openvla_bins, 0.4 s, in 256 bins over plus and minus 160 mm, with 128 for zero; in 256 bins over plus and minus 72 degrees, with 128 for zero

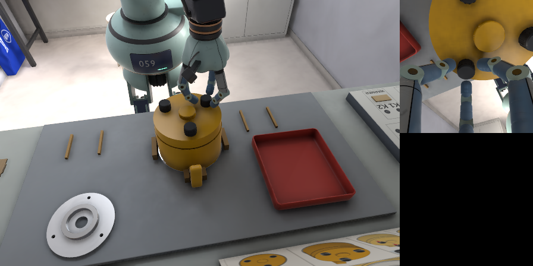R 14 -84 575, 2 67 74, -65 -55 52, 35, tips 0 -26 146, 22 13 147, -22 13 147. Base. Camera 518, -2 -67 -74

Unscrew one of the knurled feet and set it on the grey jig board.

128 129 129 128 128 127 58 128 129 128 126 127 128 130 127 128 128 128 128
